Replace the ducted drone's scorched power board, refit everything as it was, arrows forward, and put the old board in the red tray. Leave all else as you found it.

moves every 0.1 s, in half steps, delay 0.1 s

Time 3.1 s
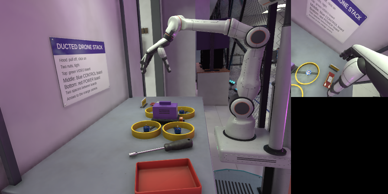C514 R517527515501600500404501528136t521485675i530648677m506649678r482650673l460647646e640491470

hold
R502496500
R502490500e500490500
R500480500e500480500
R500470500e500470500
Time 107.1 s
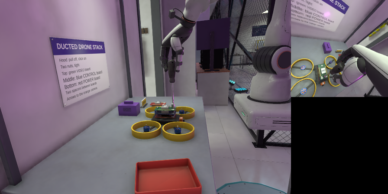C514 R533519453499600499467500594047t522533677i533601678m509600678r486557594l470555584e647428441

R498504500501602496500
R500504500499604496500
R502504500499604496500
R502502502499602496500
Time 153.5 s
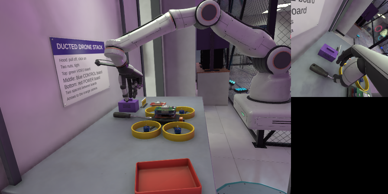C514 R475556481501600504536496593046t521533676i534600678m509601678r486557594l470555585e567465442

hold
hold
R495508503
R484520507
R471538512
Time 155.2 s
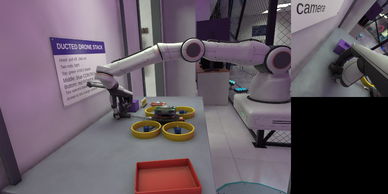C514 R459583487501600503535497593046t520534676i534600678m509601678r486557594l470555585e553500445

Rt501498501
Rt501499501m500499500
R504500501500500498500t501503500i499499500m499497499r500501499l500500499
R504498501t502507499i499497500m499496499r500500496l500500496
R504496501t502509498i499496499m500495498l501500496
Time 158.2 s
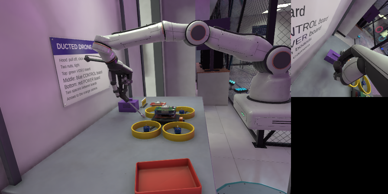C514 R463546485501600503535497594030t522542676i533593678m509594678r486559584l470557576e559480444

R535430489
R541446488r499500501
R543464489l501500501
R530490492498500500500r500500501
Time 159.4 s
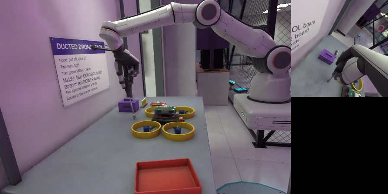C514 R473538481500600500535500594029t522542676i533592678m509593678r486559586l470557578e568464443

R519498488
R521500486
R521500486
R521500486
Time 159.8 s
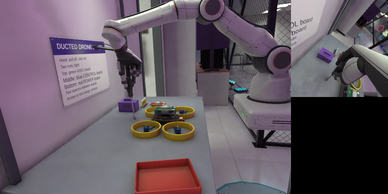C514 R476538478500600500535500594029t522542676i533592678m509592677r486559586l470557578e572460442

R519500488
R517500487
R517500489
R516500491
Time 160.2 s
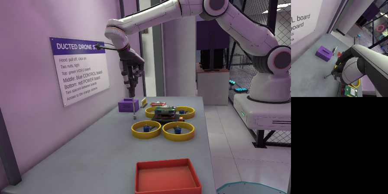C514 R480538475500600500535500594029t522542676i533592678m509592677r486559586l470557578e575456440

hold
hold
hold
Rt500506499i500498499m500496499
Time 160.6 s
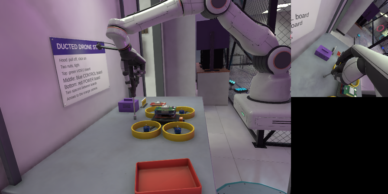C514 R481538475500600500535500594029t522542676i533592678m509592677r486559586l470557578e575456440

R504498501t500512498i499495499m499494498r500500499l500500499
Rt500515496i499494498m499492497r500501497l500501497
Rr500501496
Ri500495499m500490497r499501496l501501497
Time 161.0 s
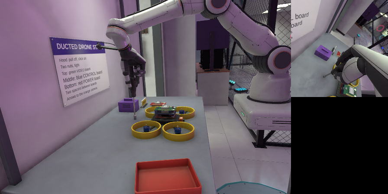C514 R481538474500600500535500594025t523545676i533590677m508592677r486560583l469558575e575455440

Rr499501497l500501498
Rt500513497r499501497l500501498
Rr500501498
R502496500
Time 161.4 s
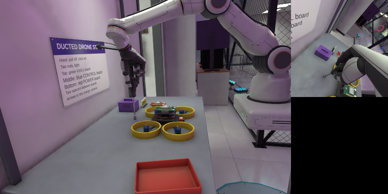C514 R481538474500600500535500594025t523544676i533589677m509592678r485561580l469559573e575455440

R502486500
R502470502
R502438502
R504414501
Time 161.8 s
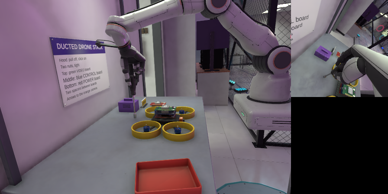C514 R481532475500600500535500594025t523544676i534589677m509592678r486561580l469559572e576455440

R508398500
R515400495500504500500
R543418482498512500500t499514496m500490496
R572442468498518498500
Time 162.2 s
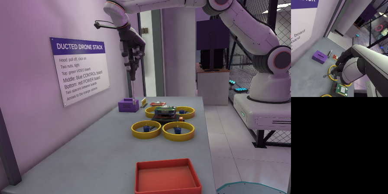C514 R485512473500600500539500592025t523544676i534589677m509592678r486561580l469559572e580451440

R592466460500522498500
R597484457500524498500
R596494459499524496500
R585496463499522494500
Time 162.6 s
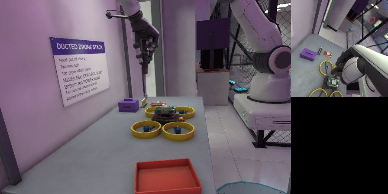C514 R504507463499600500554500584025t523544676i534589677m509592678r486561580l469559572e594440437

R563496474499516494500
R542498484499510496500
R522500494498506498500
hold
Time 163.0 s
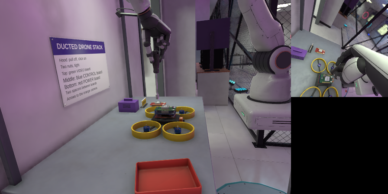C514 R514506459500600500561500579025t523544676i534589677m509592678r486561580l469559572e600437437

hold
R502498500498500498500
R504498501
hold
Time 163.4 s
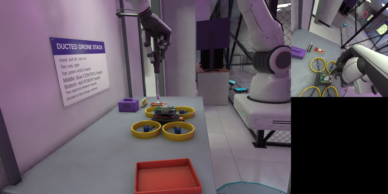C514 R514507459502600499561500579025t523544676i534589677m509592678r486561580l469559572e599438437

hold
R500506502500496500500
R498516502500492502500
R496526499500490502500
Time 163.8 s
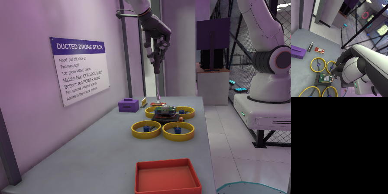C514 R513509459502600499559500581025t523544676i534589677m509592678r486561580l469559572e599438437

R498530500502488502500
R500526500
R502516502
R502508502
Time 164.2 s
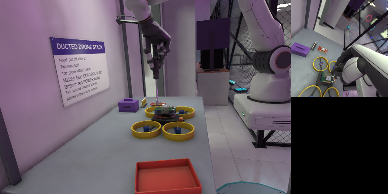C514 R512515459501600500554500584025t523544676i534589677m509592678r486561580l469559572e600437436

hold
R504498501
hold
hold
hold
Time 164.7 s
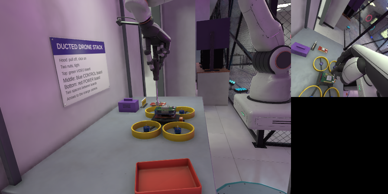C514 R512515459501600500555500584025t523544676i534589677m509592678r486561580l469559572e600437436

R502498502500498500500
hold
R504498501
Rt498514496i499497499
hold
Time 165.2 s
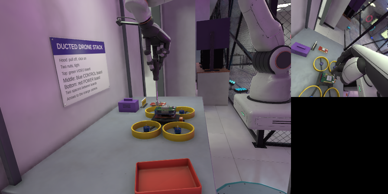C514 R512515459501600500554500584025t523544676i534589677m509592678r486561580l469559572e600437436

hold
hold
R502498500
R502500500
R502502498
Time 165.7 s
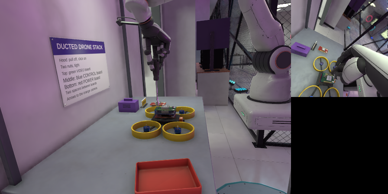C514 R512516459501600500554500584025t522544676i533589677m509592678r486561580l469559572e600437436

hold
R504500501
R504502501
R504502501
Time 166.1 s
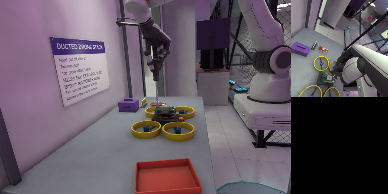C514 R512516459501600500554500584025t522544676i533589677m509592678r486561580l469559572e600437436

R502504500
R502504502m499489495
hold
hold
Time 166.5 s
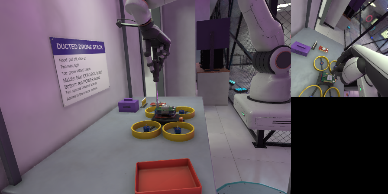C514 R512517459501600500554500584025t522544676i533589677m509592677r486561580l469559572e599438436

R504500501
hold
hold
R504502501
R504504503
R504506503
R502508500
R502508500
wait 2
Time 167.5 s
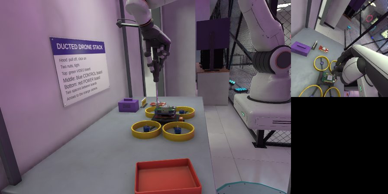C514 R512518459501600500554500584025t522545676i533589677m508592677r486561580l469559572e599437436

R504502501
R504496501
R504494503
R502494502
R502494500i500498500
hold
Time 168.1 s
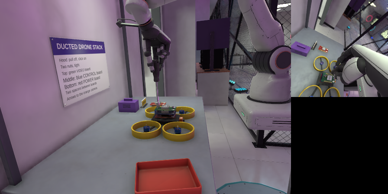C514 R512517459501600500554500584025t522544676i533589677m508592677r486561580l469559572e599438436

hold
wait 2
R502498502
hold
R500498502
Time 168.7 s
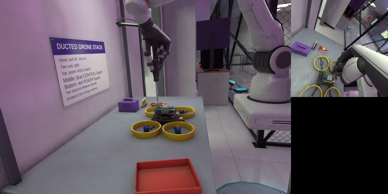C514 R512517459501600500554500584025t522544676i533589677m508592677r486561580l469559572e599438436

R500498502
R502500502
R502500502
R502502502
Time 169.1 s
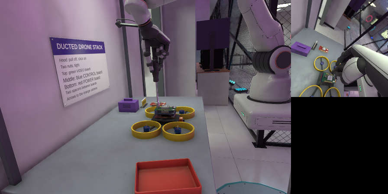C514 R511517459501600500554500584025t522544676i533589677m508592677r486561580l469559572e599438436

R502502500
R504502501
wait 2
R504496501
R504490501
R502488500
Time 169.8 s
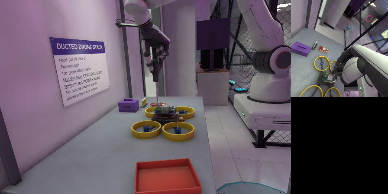C514 R511517459501600500554500584025t522544676i533589677m508592677r486561580l469559572e599438436

hold
hold
R504496503
R504496503
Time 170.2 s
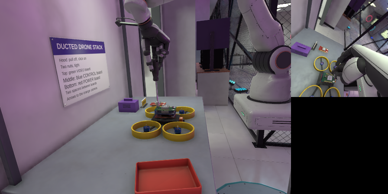C514 R511516459501600500554500584025t522544676i533589677m508592677r486561580l469559572e599438436

hold
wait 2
R502498502
R502500502
R502502502
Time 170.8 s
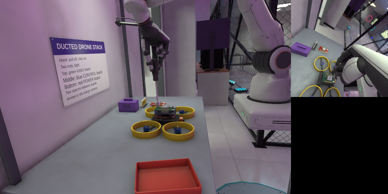C514 R511516459501600500554500584025t522544676i533589677m508592677r486561580l469559572e599438436

R502502502
R502502502
R502502500
R504502501
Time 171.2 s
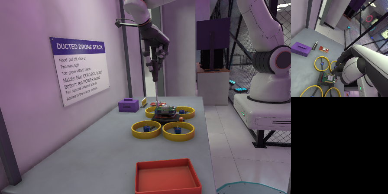C514 R511517459501600500554500584025t522544676i533589677m508592677r486561580l469559572e598438436

R504502501
R504502501
hold
hold
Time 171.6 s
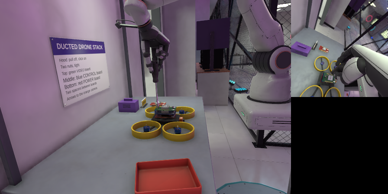C514 R511518459501600500554500584025t522544676i533589677m508592677r486561580l469559572e598438436

R502498502
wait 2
R504502501
R504506501
hold
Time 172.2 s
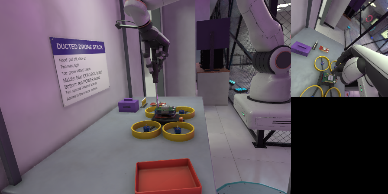C514 R511519459501600500554500584025t522544676i533589677m508592677r486561580l469559572e598438436

hold
R504500501
R504496501
R504496499
hold
R504498499
hold
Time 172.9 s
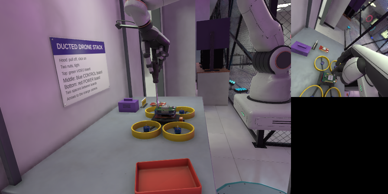C514 R511519459501600500554500584025t522544676i533589677m508592677r486561580l469559572e598438436

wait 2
R502498502
R501498504t500514496m500489496
R501500504
R504502503
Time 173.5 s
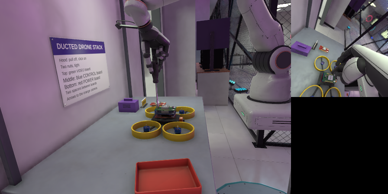C514 R511519459501600500554500584025t522544676i533589677m509592677r486561580l469559572e598438436

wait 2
R502502500
hold
Rt500511497m500492497
Rt500504499i500499500m500497499
R504500503500502500500t500499500i500501500m500501500
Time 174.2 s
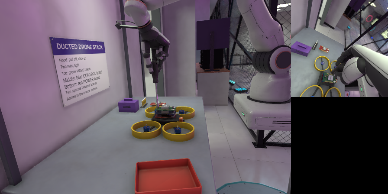C514 R511519459501600500554500584026t522544676i533589678m509593677r486561580l469559572e598438436

R504498501500506500500t500499500i500502500m500501500
R504498501500514500500t500498500i500502500m500502500
R506498499500526500500t500498500i500503500m500502500
R510498500500538502500t500493500i500506500m500506500r500499502l500499502
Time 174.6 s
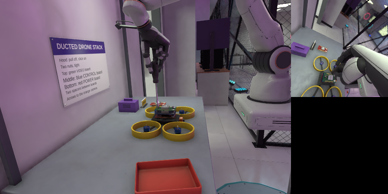C514 R511519459501600500560500580030t522542676i533591678m509595677r486561580l469559572e597439436

R511496498500542502500t500492500i500508500m500507500r500498506l500500504
R511498498500540500500m500504500r500498505l500499505
R508498500498530500500t500496500r500498509l501497508
R506498499498520500500
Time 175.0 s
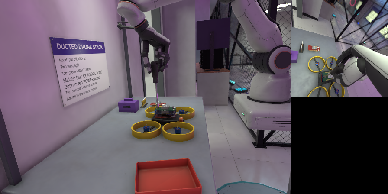C514 R513518459500600500582500557045t522534676i534599678m509601677r486558586l469557578e591442438

R504498501500518500500m500500501r500499506l501499503
R504500501500520500500r500500503l501500502
R502500502498524500500i500501500r500500503l501500502
R504498503498528500500
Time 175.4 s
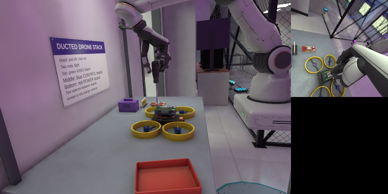C514 R513518458499600500589500545046t521533676i534600678m509601678r486557592l469556582e589444439

R504498503500524500500l501500502
R504498501500518500500t500501501i500498501m500497500
R502498500500510500500t500504501i500496501m500494500
Ri500496500
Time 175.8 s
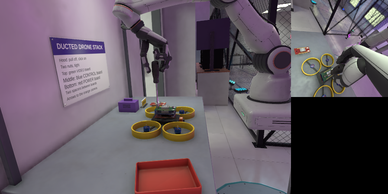C514 R513518458499600500595500530045t521533677i534600678m509599678r486557594l470556585e586446441

Rt500502499m500498499
Rt500507499i500495499m500496499r500500498l500500498
Rt500505500i500495500m500495500r500499500l500499500
Rt500503500r500499500
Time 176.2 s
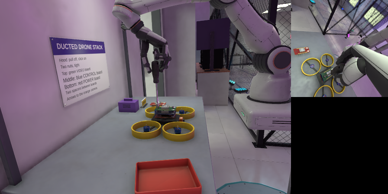C514 R513518459500600500596500530034t522539676i534594678m509594677r486557593l470556584e586446441

Rt500498500i500496500m500501500r500500501l500500501
Ri500495500
Ri500495500
Ri500495500
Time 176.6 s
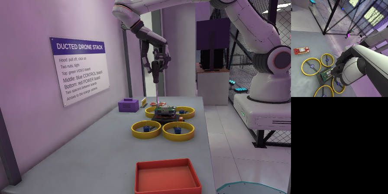C514 R513518458500600500595500530032t522538676i534588678m509594678r486557594l470555585e586446441

Rt500503500i500499500m500499500
Rt500508499i500499499m500497499r500501497l501500497
Rt501509498i499499499m500496499r500500496l501501496
Rt501508498i499495498m500496499r500500496
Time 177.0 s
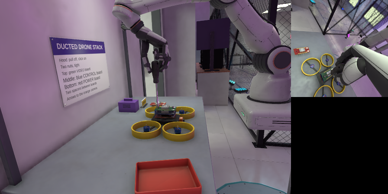C514 R513518458500600500595500530028t521541676i534588678m509592677r486557592l470556582e586446441

Rt501508498i499494498m500496499r500500496l501501496
Rt501509498i499493498m500496499r500500496
Rt501511498m500496499r500500496l501501497
Rr500501496l500501497
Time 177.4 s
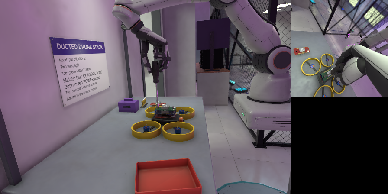C514 R513518458500600500595500530027t521541676i534587678m509591677r486557587l470557578e586446441

Rt502514497i499492498m500495498r500501496l500501497
R504502501t502521494i498488497m499491497r499501496l500501497
R504504501t503522493i498487496m499490496r499501496l500501497
R504506501498494500500t503525493i498486496m499489496
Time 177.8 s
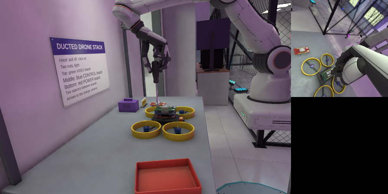C514 R513518459499600500595500530026t521542676i534587678m508590677r486558582l470559574e586446441

R502508500498486500500t503528491i497484495m500487495r500502498l500501498
R502508500500466500500t504531490i497482494m500486495
R504508499500448500500t504533489r500502499
R504508499500440500500r499502499
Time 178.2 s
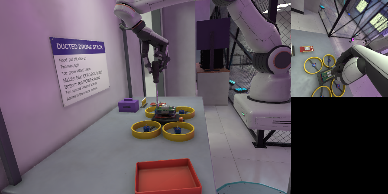C514 R513519459499600500588501547025t521542676i534586678m509590677r486560580l469560572e588445440

R502508498502440500500
R502508498502464500500
R504508499500486500500
hold
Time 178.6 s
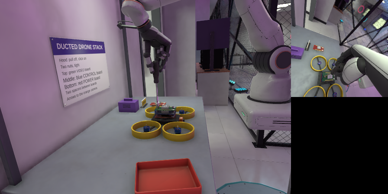C514 R513518459499600500568501573025t521542676i534586678m509590677r485561580l469560572e596439437

hold
hold
R502504498500478498500
R502500498500452498500t504530490i496483494m500487495
R504500499500424500500t504529490i497484494m500488495
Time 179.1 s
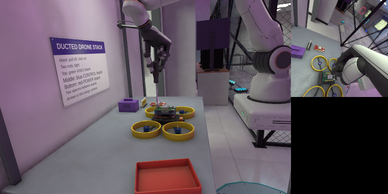C514 R513518458500600500559500581025t521542676i534586678m509590677r485561580l469560572e600437436

R506498501500402502500t504528491i497484495
R506498501502396502500m499488496
R504496501501396504500t504527492i497485495m499489496
R504496501499396504500
